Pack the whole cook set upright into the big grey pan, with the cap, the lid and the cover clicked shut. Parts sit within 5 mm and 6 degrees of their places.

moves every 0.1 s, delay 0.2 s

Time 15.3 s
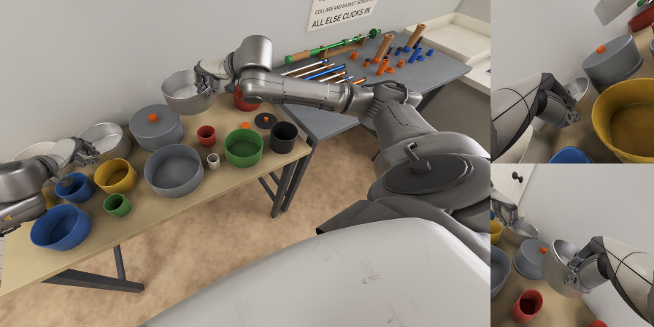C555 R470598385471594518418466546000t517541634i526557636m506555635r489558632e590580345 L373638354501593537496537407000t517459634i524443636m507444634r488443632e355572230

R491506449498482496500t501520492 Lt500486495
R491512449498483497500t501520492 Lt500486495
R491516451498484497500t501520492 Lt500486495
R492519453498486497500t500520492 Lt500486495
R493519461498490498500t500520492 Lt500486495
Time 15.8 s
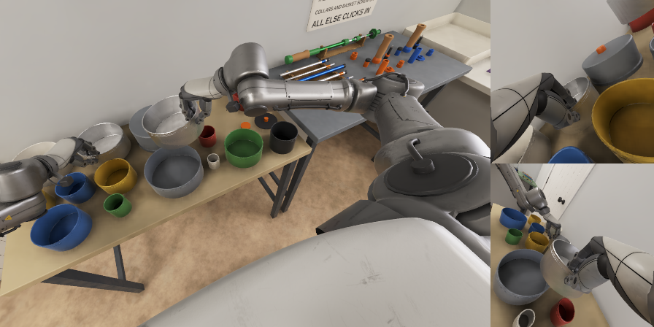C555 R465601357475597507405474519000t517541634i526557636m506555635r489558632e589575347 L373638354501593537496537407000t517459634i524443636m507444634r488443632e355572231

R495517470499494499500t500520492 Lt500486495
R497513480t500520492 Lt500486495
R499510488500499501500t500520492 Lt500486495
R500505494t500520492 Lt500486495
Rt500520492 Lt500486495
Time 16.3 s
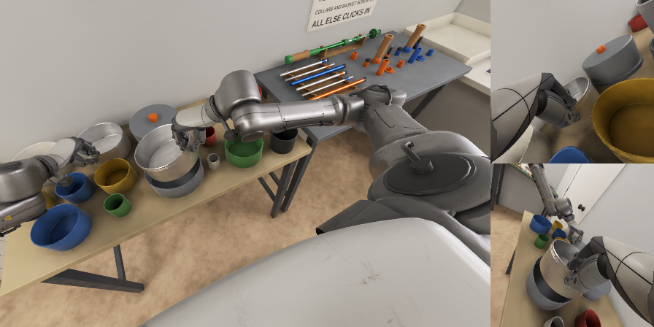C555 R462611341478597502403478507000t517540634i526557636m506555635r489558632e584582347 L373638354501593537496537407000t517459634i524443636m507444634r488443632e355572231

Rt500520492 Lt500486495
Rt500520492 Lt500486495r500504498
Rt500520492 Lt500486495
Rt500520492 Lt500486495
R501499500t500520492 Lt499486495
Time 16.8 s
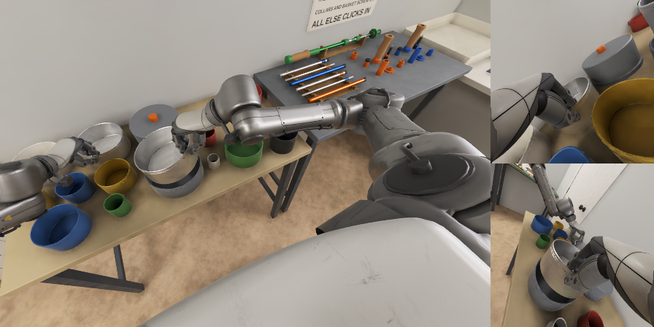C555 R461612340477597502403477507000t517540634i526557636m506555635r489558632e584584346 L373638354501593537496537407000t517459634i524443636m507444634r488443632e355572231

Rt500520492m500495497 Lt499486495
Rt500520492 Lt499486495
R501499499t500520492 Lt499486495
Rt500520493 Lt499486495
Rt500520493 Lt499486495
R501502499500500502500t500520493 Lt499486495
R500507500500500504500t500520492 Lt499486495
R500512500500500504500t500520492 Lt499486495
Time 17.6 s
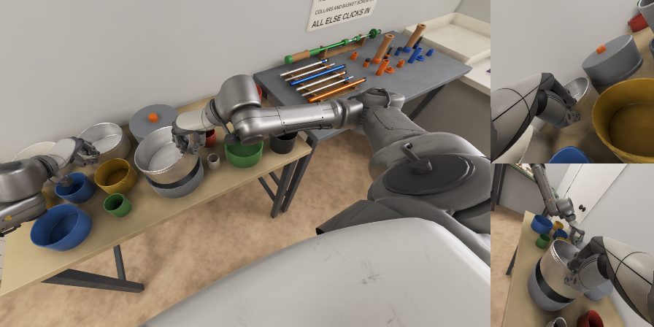C555 R461612340477597502403477507000t517540634i526557636m507555634r489558632e584584346 L373638354501593537496537407000t517459634i524443636m507444634r488443632e355572231

R500515499t500520492 Lt499486495
R500516499501500503500t500520492 Lt499486495
R501518499501500505500t500520492 Lt499486495
R504519499501500507500t500520492 Lt499487495i499508497
R506519498501500509500t500520493 Lt499487495
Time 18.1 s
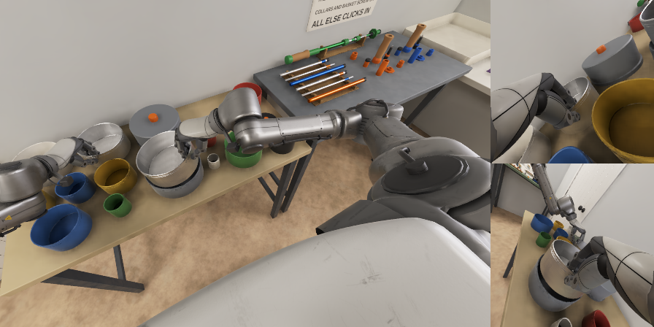C555 R461619341473596502404473507000t517540634i526557636m507555634r489558632e586590342 L373638354501593537496537407000t517459634i524443636m507444634r488443632e355572231

R505519499500500509500t500520493 Lt499487495
R504520499500500507500t500520492 Lt499486495m500501499
R502515499501500505500t500520492 Lt499486495
R501506498t500520492 Lt499486495
Rt500520492 Lt499486496
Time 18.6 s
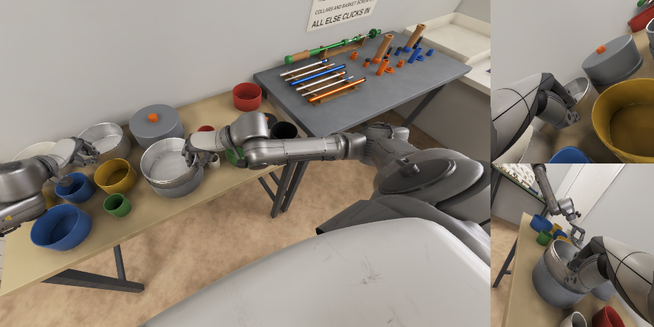C555 R462630341460592502409460506000t517540634i526557636m507555634r489558632e592600332 L373638354501593537496537407000t517459634i525443636m507444634r488443632e355572231

Rt499520493 Lt498486496
Rt499520493 Lt498486496
R501500500500500500500t500510497i498494498m500497499r500497499 L501496499t498486495r501504498
Rt500500499i500499500m500499500r500499500 L501492499t498486495
R501501500500500500500t500499500i500501500m500501500r500501500 L501484499t498486495
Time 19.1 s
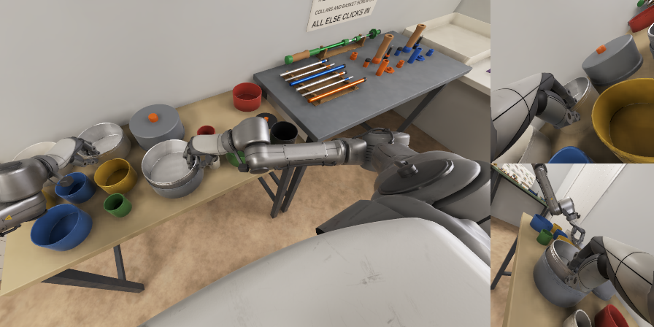C555 R462632341458591503409458506000t517541634i526557636m507555635r489558632e593602330 L373638354501593537496537407000t517459634i525443636m507444634r488443632e355572231

Rt500499500 L501475499t498486495
Rt500499500i500501499m500501499r500501499 L503465499t499484494i498510496m499502499
Rt500498500m500501499r500501500 L506456497t499482493i498511496
R501500499t499493501i500505500m500505500r500505500 L511451495t499480492i497512495m500503499r500505497
Rt498490501i500509499m500511500r500507499 L516450493500502500500t499481492
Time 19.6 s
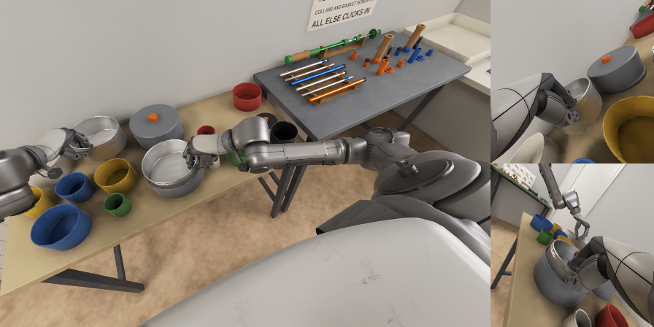C555 R462632341459591503409458506001t517540633i526559636m507557635r489560632e593602330 L374626354501593537496537407000t517459634i525443636m506444634r489443632e353563231

R501496499t498489502i499508500m500508501r500507499e498500501 L524453490499504500500t499481492e498453500
R500488500t498489502i499503500r500504500e499492507 L532458487498506500500t499481492r500504498e501453502
R506482501500501500500i499502501m500503501r500503500 L539466485497509501500t499481493r500503498
R518482504500503500500t500498499i500503500m500504500r500504500 L544476483497511501500t499481493
R530486508500507500500t500501499 L547486481496513501500t499481493
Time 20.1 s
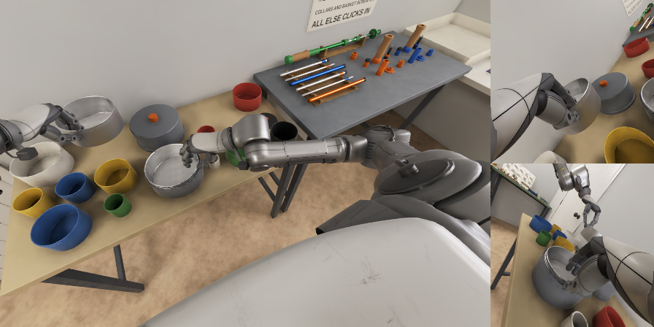C555 R462629341459591503409459506022t515529635i525567635m507566635r489568631e593601331 L386602348503594535489535407000t517458634i524443636m507445634r489443631e351538229

R537492509499512499500t500502500 L549494480496514501500t499481493r500503498
R540497510499515499500t500502500 L550502480496514501500t499481493
R540500510500516499500 L549509481495514501500t499481492
R538501511500517499500 L548513482496513501500t499481492r500503499
R537502510500517498500 L546517482496511501500t499481492
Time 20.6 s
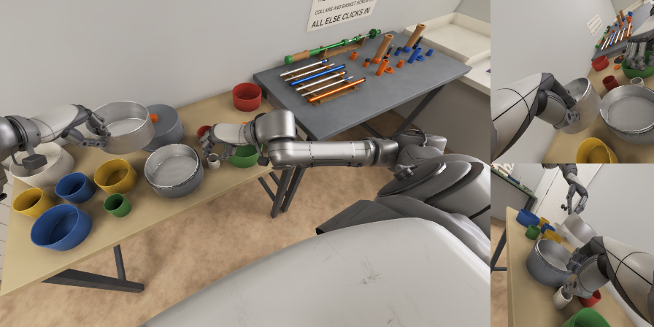C555 R480624346461592510412460524024t515530634i525571635m507570635r489571631e607597323 L412598337509596527466528410000t517458634i524443636m507445634r489443630e352526232

R537503510500517498500 L540518483497509501500t499481493e505508522
R538503510500517498500 L532517487499507500500t499481493e504513518
R537505510500515499500 L523514490499504500500t499481493m499503498
R534506509500513499500 L514511493t499481493
R528507507500509499500 L508507496t499481493i499511496
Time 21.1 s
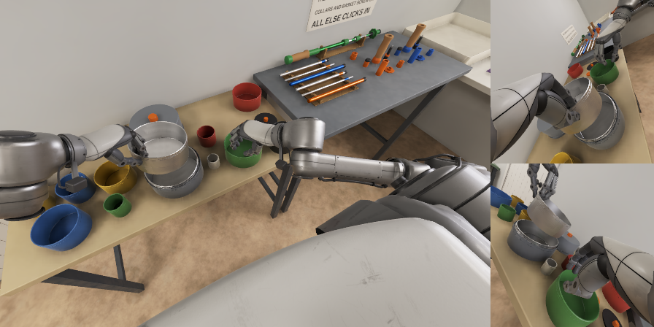C555 R501625352468593520423462551024t515530634i525571635m507570635r489571631e619600306 L433608329511597520450522416000t517458634i524443636m507445634r489442631e355529243

R520509505500505499500 L502503498501500499500t498481493
R511507503 Lt498481493
R504502501 Lt498481493
R501500499 Lt498481493i497510496
Lt498481493
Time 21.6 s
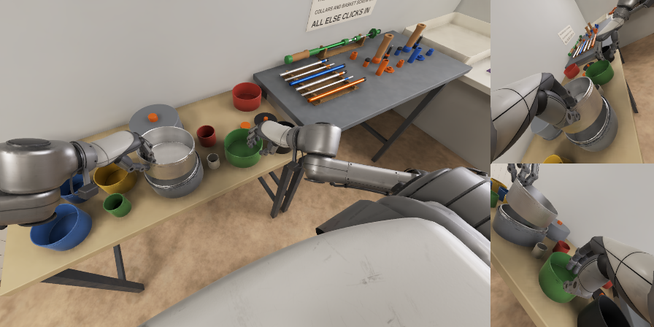C555 R513629356471593523428463559024t515530634i525571635m507570635r489571631e626599295 L436611328511598519450522416000t517459634i526444636m506444634r489442631e355533245

Lt498481492
Lt498481492
Lt498481492
R499499498 L499499498t498481493
Lt498481493
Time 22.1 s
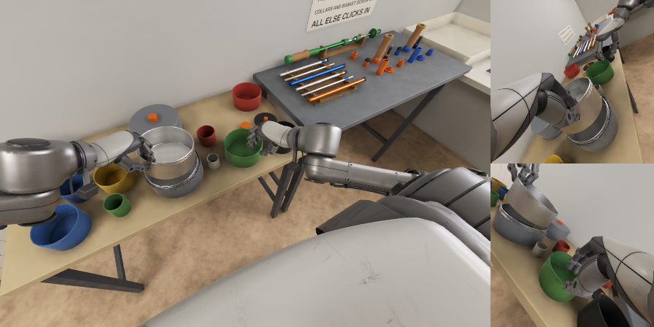C555 R513629356471593523428463559024t515530634i525571635m507570635r489571631e626599295 L436610328511598519450522416000t517458634i525443636m506444634r489442631e355533245

Lt498481493
Lt498481493
Lt498481492
L500500499t498481492
L497504499500499498500t498481492r499504498
L495509499500499496500t498481493
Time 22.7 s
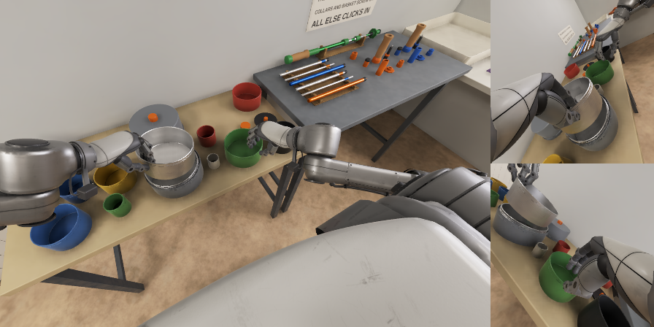C555 R512629356471593523428463559024t515530634i525571635m507570635r489571631e626599295 L436611328511598519450522416000t517458634i525443636m506444634r489442631e355533245

L497513499500499497500t498482493
L499515499501500498500t498481493
L500516499503500498500t498481493
L500518497505500497500t498481493
L498519496507500496500t498481493
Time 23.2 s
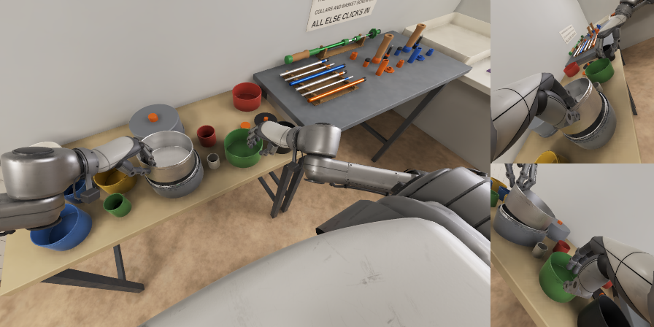C555 R512629356471593523428463559024t515530634i525571635m507570635r489571631e626599295 L435616328515597519452524416000t517458634i525443636m506445633r488442631e354540243

L498518495508500496500t497481493
L498519495507500496500t497481492i498511495
L499518496506500497500t497481492
L500511498t497481493
Lt497481493
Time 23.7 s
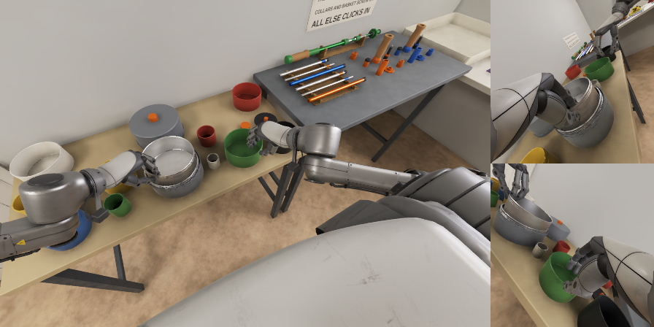C555 R512629356471593523428463559024t515530634i525571635m507570635r489571631e626599295 L434627327521593529454536419000t517458634i525443636m506445633r488442631e353562233

Lt497482493
Lt497482493
Lt497482493
L502499499t497482493i498511496
L503499499t497486495i499508497r500502499
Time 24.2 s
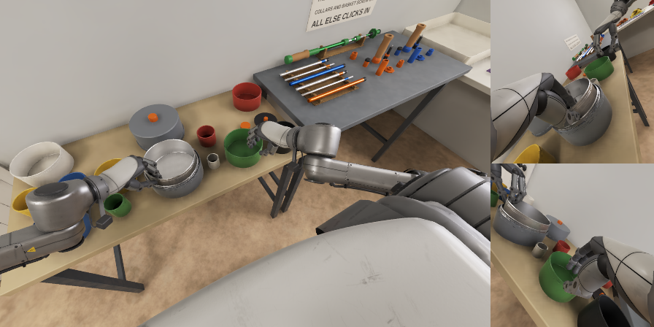C555 R512629356471593523428463559024t515530634i525571635m507570635r489571631e626599295 L434630327522592532454538420000t517458634i525443636m506445633r488442631e353568231

Lt499495499i500503499m500501500r500501500
Lt500501500i499500500m500499500r500499500
Li499500500
Lt500501500i500499500m500499500r500499500
Lt500501500m500499500r500499500
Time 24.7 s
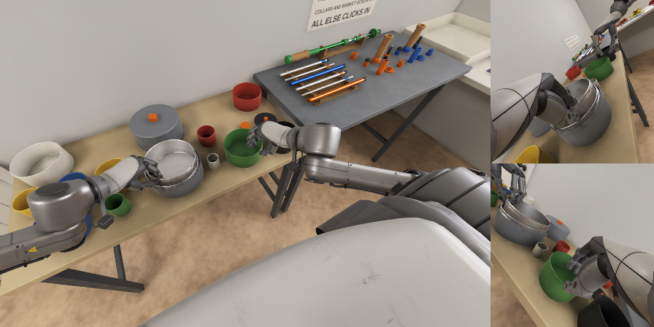C555 R512629356471593523428463559024t515530634i525571635m507570635r489571631e626599295 L435630327522592532454538420000t517459634i525442636m506444634r488441631e353568231

Lt500503500i500498499m500497500r500497500
Lt499506500i500492499m500493500r500494500
Lt499508500i500491499m500493501r500494500
Lt499508500i500495499m500495501
L500499499t499508501i500499500m501497501
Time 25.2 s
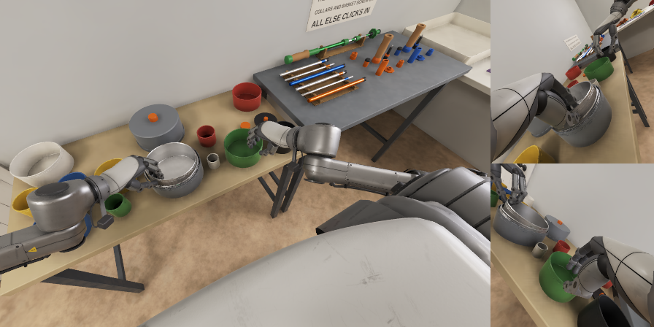C555 R512629356471593523428463559024t515530634i525571635m507570635r489571631e626599295 L435630327522592532454539420006t517461634i525438635m506440634r488438631e353568231

L500490499t500502501
L498482500t500502501i500497501m500495501r500496500
L484483501500498500500t500501500m500495500r500495500
L469487502500496500500t500500499i500497500m500496500
L457493503500491500500
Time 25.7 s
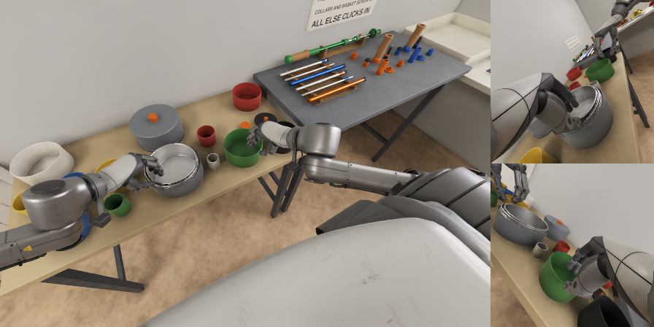C555 R512629356471593523428463559024t515530634i525571635m507570635r489571631e626599295 L434626327522592532454539420021t515469635i525432635m507433635r488433631e353565231

L450498503500485500500t500499500e496493478
L449501503500482501500e497498478
L451502504500481501500e499502483
L453502504500481501500e499502485
L454502504500481501500
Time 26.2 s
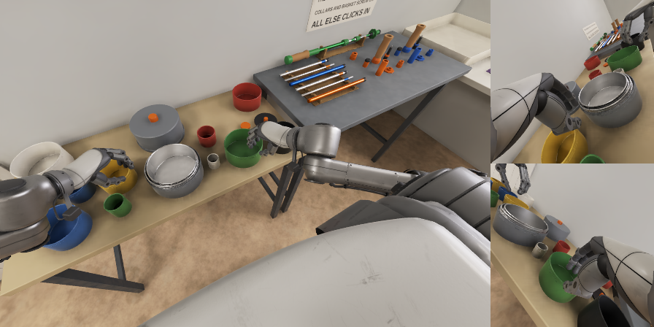C555 R512629356471593523428463559024t515530634i525571635m507570635r489571631e626599295 L411623329515592535472538412024t515469634i525430635m507429635r488429631e350560220

L454503503500481501500
L456503503500481501500
L456502504500481501500
L456503504500481501500
L455503505500481501500e500500505
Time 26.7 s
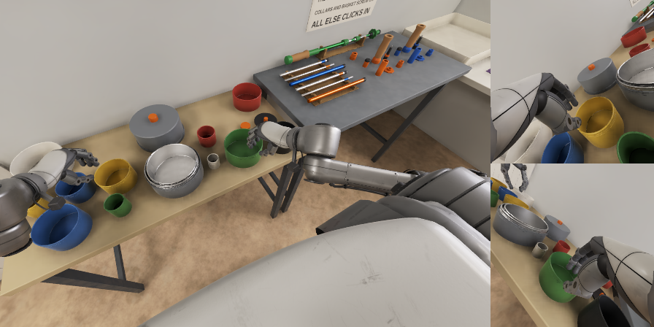C555 R512629356471593523428463559024t515530634i525571635m507570635r489571631e626599295 L384625332501593538504537407024t515469634i525429635m507429635r488429631e350561214

L454503505500481502500e500500507
L452503505500481502500
L451504505499481501500
L455504504499485501500
L462503504500489501500
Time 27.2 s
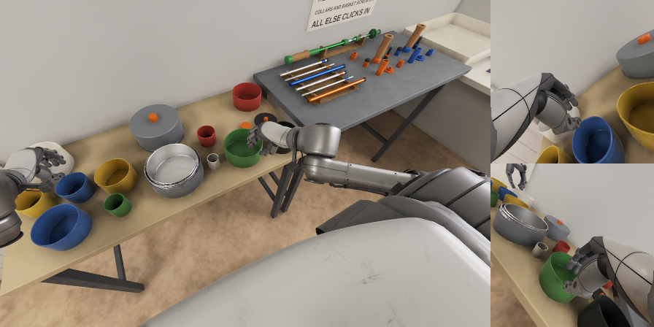C555 R512629356471593523428463559024t515530634i525571635m507570635r489571631e626599295 L358627335487593535536537415024t515469634i525429635m507429635r488429631e350562215

L471502503500494501500
L480501501500498501500
L490500500e500499503
hold
hold
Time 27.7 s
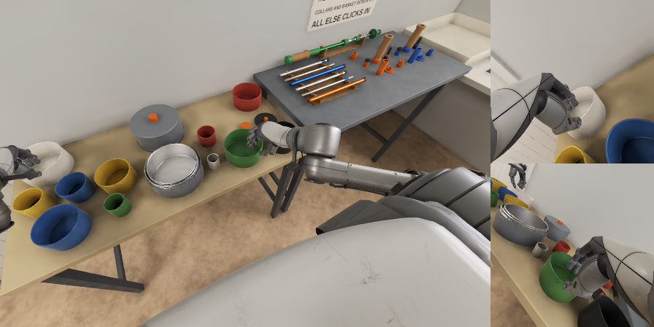C555 R513629356471593523428463559024t515530634i525571635m507570635r489571631e626599295 L338629337481593531550537422024t515469634i525429635m507429635r488429631e351564218

hold
hold
hold
L501499500
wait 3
R501506500501500500500 L501505499
R501513500 L501511499
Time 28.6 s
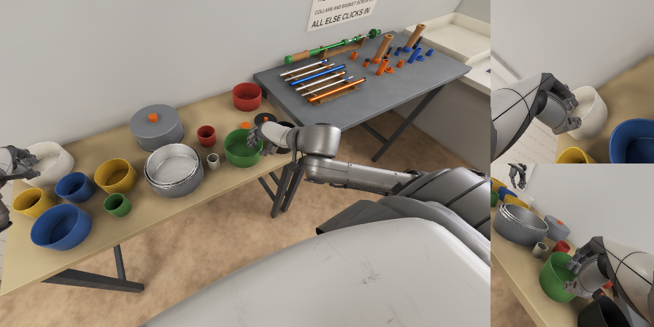C555 R512629356471593523428463559024t515530634i525571635m507570635r489571631e626599295 L338629338480593531550537422024t515469634i525429635m507429635r488429631e351563218

R500516499 L501516499
R500516500 L501517499
R501514500 L501513499
R501509499 L501508499
hold
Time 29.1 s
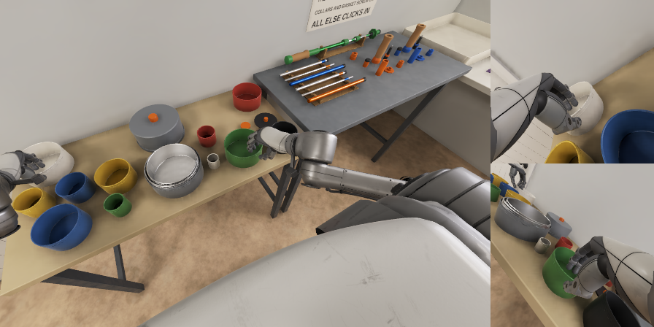C555 R512636356471593524428463559024t515530634i525571635m507570635r489571631e624603291 L338635338480593531550537422024t515469634i525429635m507429635r488429631e352568219

R501501499
L500499499
Rt500503500i500497500m499497500r500497500 Lt500497500i500503500m500503500r500503500
Rt501505500i500495500m499495500r500495500 Lt501495500i500505500m500505500r500505500
Ri500495500m500495500r500495500
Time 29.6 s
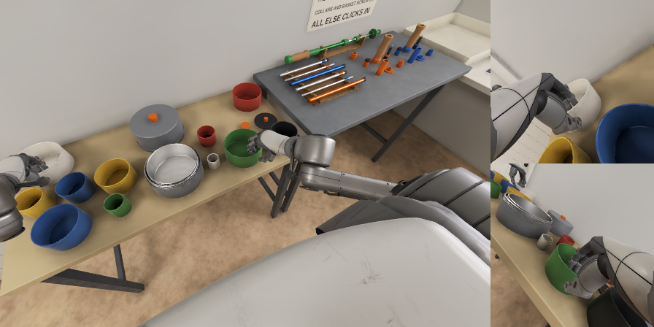C555 R513639356471593524428463559024t515530634i525571635m507570635r489571631e624604290 L338638338480593532550537422024t515469634i525429635m507429635r488429631e352570219

Rt501504500i500495500m500495500r500495500 Lt501496500i500505500m500505500r500505500
Rt501504500i500495500m500495500r500495500 Lt501496500i500505500m500505500r500505500
Ri500495500m500495500r500495500 Li500505500m500505500r500505500
Rt501504500i500495500m500495500r500495500 Lt501496500i500505500m500505500r500505500
Rt501504500i500494500m500495500r500495500 Lt501496500i500505500m500505500r500505500
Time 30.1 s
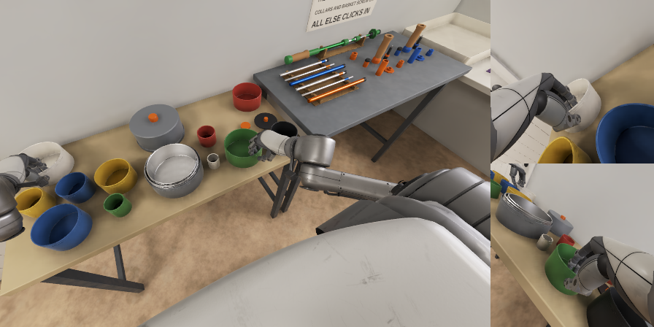C555 R513639356471593524428463559010t516537634i525563636m506563635r489564631e624604290 L338638338480593532550537422010t516463634i525436635m507437635r488436631e352570219

Ri500494500m500495500r500495500 Li500506500m500505500r500505500
Rt500503499i499497499m500500499r500499499 Lt500497499i499503499m500500499r500501500
Rt501512495i498494496m500499498r500497499 Lt501489496i498506497m500501499r500502499
Rt502520492i497490495m500497498r500497499 Lt502480492i498510495m500503498r501503499
Rt502520492i498490495m500496498r500497499 Lt502480492i498511495m500504498r501504498
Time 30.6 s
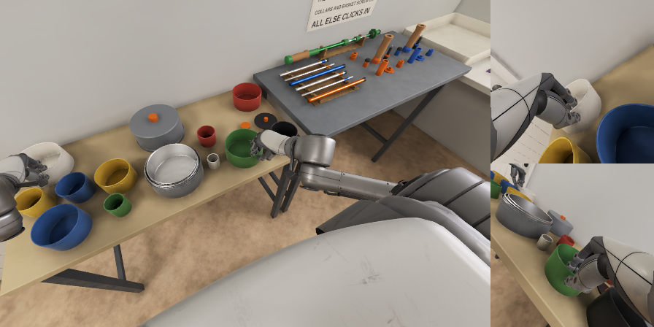C555 R513638356471593524428463559002t517539635i526558636m506556635r489559632e624604290 L338638338480593532550537422002t517460635i525441636m507443635r488441632e352570219

Rt501518493i498488495r500496498 Lt502480492i498512495m499504498
Rt501518493r500495498 L500496499t502481493r500504498
Rt501518493r500496498 L500492499t501481493
Rt501518493 L502485499t501481493
Rt501518493 L506477499t501481492e496483501
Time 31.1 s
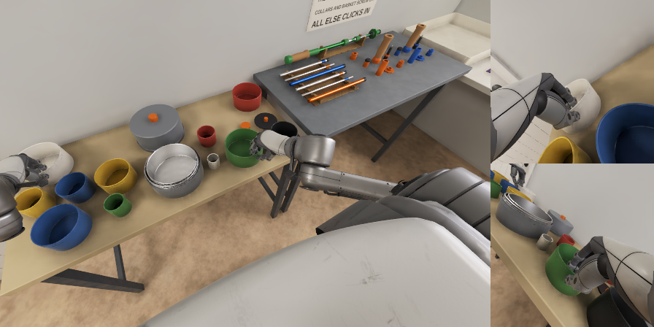C555 R513639356471593524428463559000t517542633i525558635m507556634r488558631e624604290 L338638337480593531550537422000t517458634i525442635m506444634r489441631e352570219

Rt501518493 L513470499t501481492
Rt501518493 L524466498500502501500t501481492
Rt501518493 L535468496499507500500t501482493
Rt501518493 L542472496499511500500t501482493
Rt501518493 L544478496498514500500t501482493e498483499
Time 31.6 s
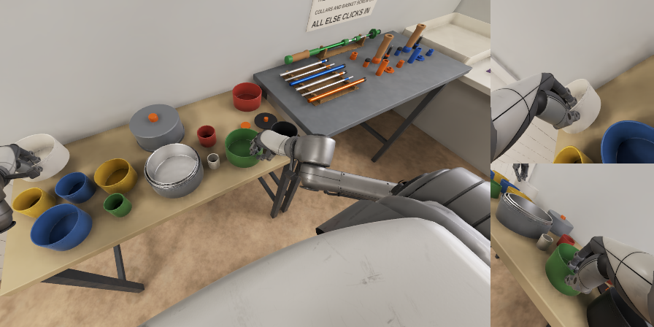C555 R513639356471593524428463559000t517542633i525558635m507556634r488558631e624604290 L344625337480593532549537421000t517457633i525441635m506444634r489441631e350561217

Rt501518493 L546482496497517500500t501482493e498482499
Rt501518493m499496498 L546485496497518500500t501482493e499485502
Rt501518493 L546487496498518499500t501482493e499486502
Rt501518493 L544489496498518499500t501482493
Rt500518493 L543491496497518500500t501482493
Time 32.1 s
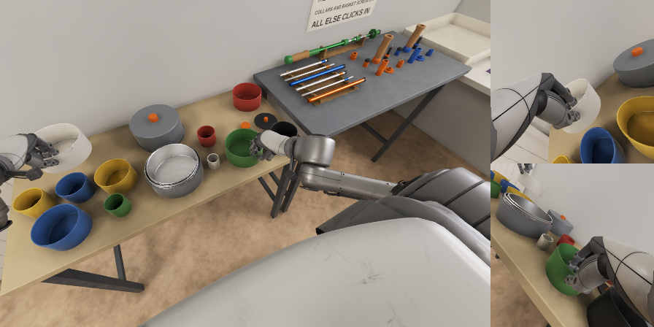C555 R513639356471593524428463559000t517542633i525558635m506556634r488558631e624605290 L368614335488594532526534410000t517457634i525441635m506444634r489441631e349552216

Rt500518493 L543492496497518500500t501482493
Rt500518493 L543493496497518499500t500482493
Rt500518493 L543494497498518499500t500482493
Rt500518493 L543494497498518500500t500482493
Rt500518493 L544495496497517500500t500482493e502485521
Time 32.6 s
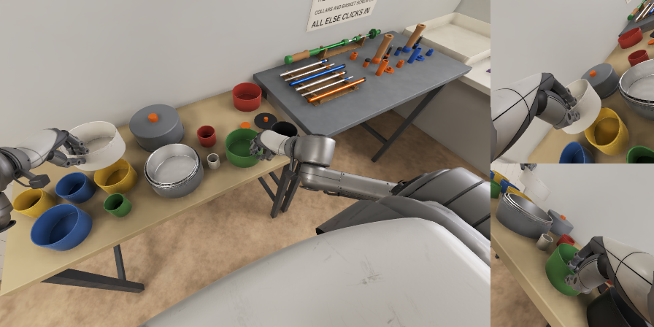C555 R513639356471593524428463559000t517542633i525558635m506556634r488558631e624604290 L392609333499596529494529404000t517457634i525441635m506444634r489441631e349546219

Rt500518493 L545496496497517500500t500482493
Rt500518493 L546497496498517499500t500482493
Rt500518493 L548498496498517499500t500482493
R500498499t500518493 L544499497498514500500t500482493
Rt500518493 L538501497498509500500t500482493
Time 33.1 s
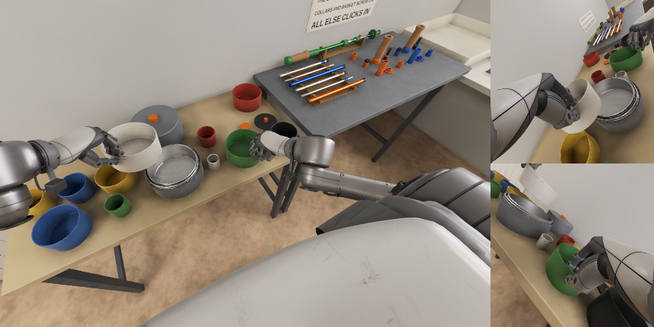C555 R513640356471593524428463559000t517542633i525558635m506556634r488558631e624605290 L417608331508597523463525410000t517457634i525442635m506444634r489441631e350541230

Rt499518493 L528502497499504499500t500482493
Rt499518494i498489496 L518503497t500482493
Rt499518494 L509503497t500482493
Rt499517493 L503501498501500500500t500482493
Rt499518493 Lt500482493
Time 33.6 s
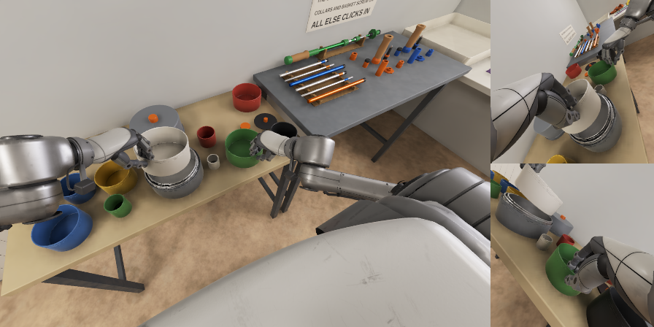C555 R512639356471593524428463559000t517542633i525558635m506556634r488558631e623605290 L435610329511598519450522416000t517457634i525442635m506444634r489441631e353542241

Rt499518493 Lt499482493
Rt499517493 Lt499482493
Rt499517493 Lt499482493
Rt499517493 Lt499482493
Rt499518493 L499499498t499482493
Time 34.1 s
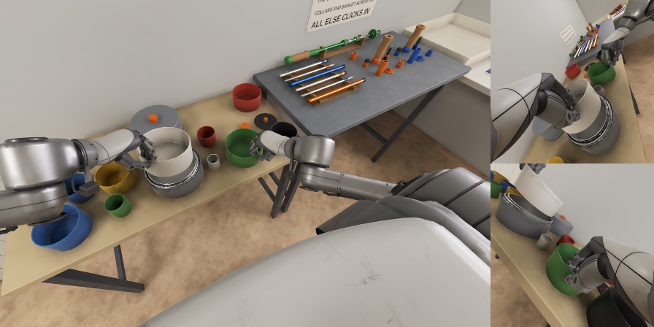C555 R513639356471593524428463559000t517542634i525558635m506556634r488558631e624605290 L436610329511597520450523416000t517457634i525442635m506444634r489441631e353544242

Rt499518493 Lt499482493
Rt499517493 Lt499482493
Rt498517493 Lt499482493
Rt498517493 Lt499482493
Rt498517493 L500500499t499483493
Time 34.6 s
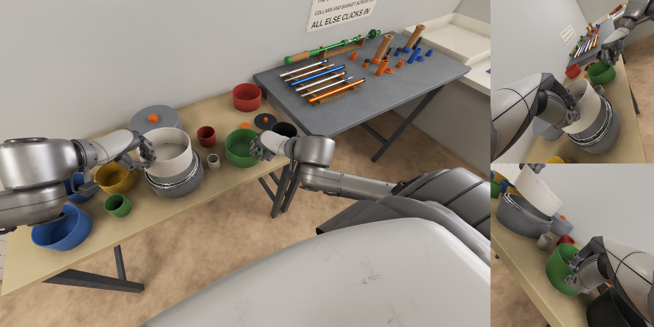C555 R513639356471593524428463559000t517542633i525558635m506556634r488558631e624605290 L436610329511597520450523416000t517457634i525442635m506444634r489441631e353544242

Rt498517493 L500505499500501500500t499483493e500500503
Rt498517493 L501511499t499483493
Rt498517493 L501513500t499482493
Rt498517493 L501514500t499482493
Rt498517493 L500516499503500499500t498483493
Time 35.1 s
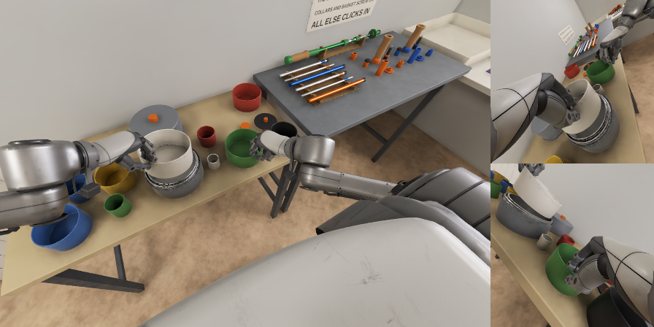C555 R512639356471593524428463559000t517541633i525558635m506556634r488558631e624605290 L436613329511597519450522417000t517458633i525442635m506444634r489441631e354544242

Rt498517494 L499517497505500497500t498483493
Rt498517494 L498517495507500496500t498483493m501504498
Rt498517494 L497517494508500495500t498483493
Rt498518493 L498516494507500496500t498483493
Rt498518493 L499514495505500497500t498483493m499503499
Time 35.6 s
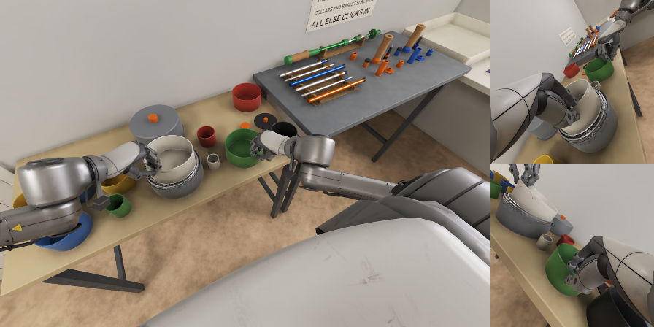C555 R513639356471593524428463559000t517541633i525558635m506555634r488558631e624605290 L436622329515596525451529418000t517458633i525442635m506444634r489441631e353559238

Rt498518493 L500511497t498483493
Rt497517493 L500508499t498483494
Rt497517493 L500504499t498483493
Rt497517493 Lt498483493
Rt497517493 Lt498483493
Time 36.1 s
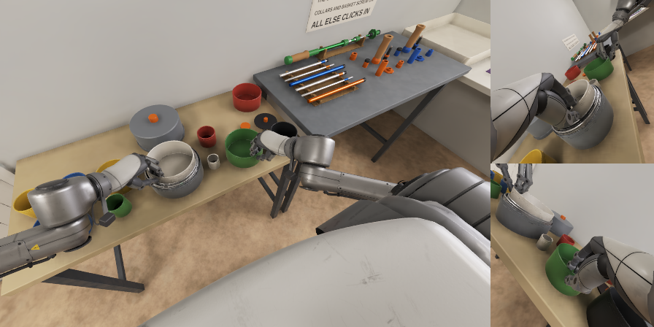C555 R513639356471593524428463559000t517541633i525558635m506555634r488558631e624605290 L435629328519593532452537420000t517458633i525442635m506444634r489441631e354572230

Rt497517494 Lt498483493
R500498499t497517494 L500499499t498487496i498509497
R500495499t497517494 Lt499496499i499503499m500501500r500501500
R500489499t497517493 Lt500501500i500499500m500499500r500499500
R498480498t497518493
R495471497501499500500t497517493 Lm500499500r500499500
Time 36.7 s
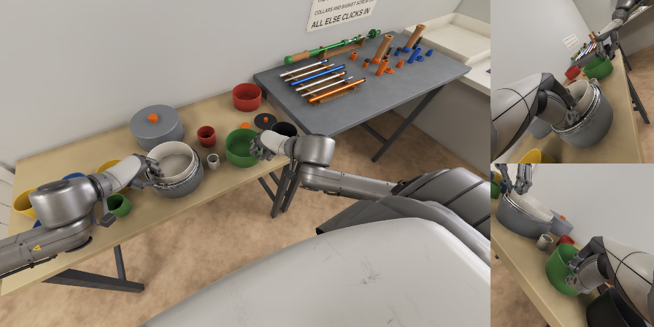C555 R512638356471593524428463559000t517541633i525557635m506555634r488558631e624604290 L435630328519593532452537420000t517458634i525441636m506444635r489442631e354572230

R486465495501498500500t497517493 Lt500501500i500500499m500499500r500499500
R477462493500496499500t497517493i497489495 Lt500503500i500498500m500497500r500497500
R469466491499491498500t497517493e486478552 Lt499506500i500494499m500493500r500494499
R463472489499488497500t496517494e488450569 Lt499507500i500494499m500493500
R461478488498486497500t496517494e481437571 L500494499i500496500r500496500
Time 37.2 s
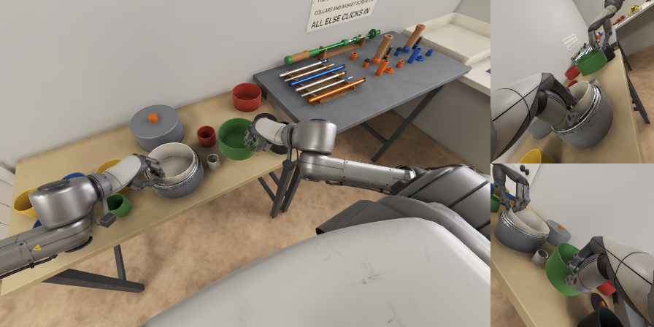C555 R506623354471593523426463556000t517541633i525557635m506555634r488558631e622599301 L435629328519593532452537420005t517460634i525438636m506441635r489439632e354572230

R460480488498484496500t496517494e471453559 L500485499t500501501i500499501
R458484487498482496500t496517494 L493482495500498500500t500498501
R456487487498481496500t496517494 L481484489499495500500i500501500
R454490486498482496500t496517494 L474489485498491499500t500499500
R453492486498483496500t496517493 L472495485496486499500e495490478
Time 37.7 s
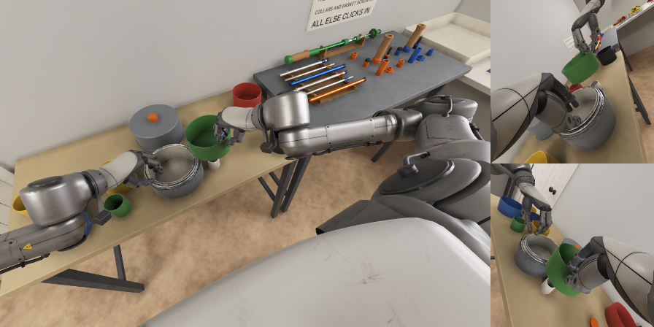C555 R485611348474596513411470535000t517541633i524557635m506555634r488558631e609577333 L434624327519593532453537420017t516466634i525433636m506434635r489433631e353568229

R456496487498485497500t496517493 L473499485495484499500e496490481
R463499490498488498500t496517493 L475499487495483499500e497494482
R474502492499493499500t495517494 L477500488495483500500
R484504494t495517494 L478500488495483500500
R492503496t495517494 L478500488494483500500
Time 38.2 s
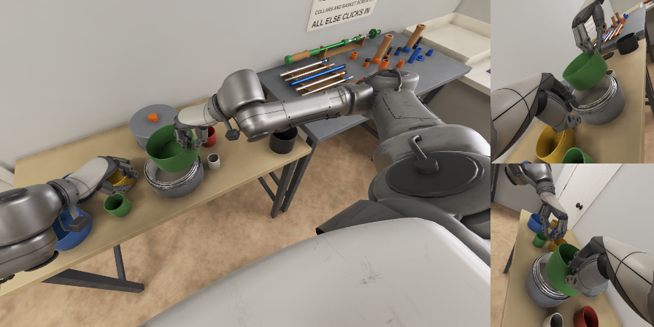C555 R462609342479598503403479508000t517541633i524558635m506555634r488558631e585573350 L419622320513595529476531408015t516465634i525434635m506434635r489433631e351562217

R498501498t495517494 L479501488494483500500
Rt495517493 L479501489495483500500
Rt495517493 L479501490495483499500
Rt495517493 L479502489495483499500e500494499
Rt495517494 L479502489495483500500
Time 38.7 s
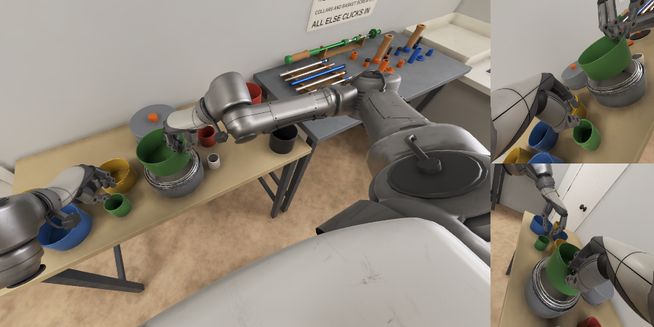C555 R457610340479598502402479506000t517541634i524558635m506555634r488558631e579575352 L406623313505597522508522403015t516465634i525434635m506434635r489433631e350560210

Rt494517494i499490496 L478501489495483500500
Rt494517494 L478502489494483500500
Rt494517493 L478502489494483500500
Rt494517493 L478502489495483500500
Rt494517493 L476503489495483500500
